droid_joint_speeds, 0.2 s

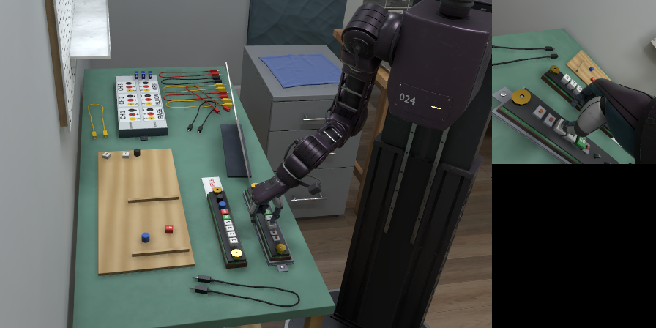R joints -29 9 2 129 -18 -75 49, 285 -255 61, 0 0 -100, 72 -69 0, 18, tips 13 18 104, 13 60 105, 5 37 62, -8 34 56, -18 33 49. Torso joints 740. Base. Camera 1223 226 896, -73 -42 -54, -54 84 7

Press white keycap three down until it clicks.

[0.00, -0.02, 0.00, -0.19, -0.02, 0.18, 0.05, 0.78, 0.000, 0.000, 0.000, 0.000, 0.000, 0.000, 0.000, 0.000, 0.000, 0.000, 0.000, 0.000, 0.000, 0.000, 0.000, -0.001, 0.000, 0.000, 0.00]
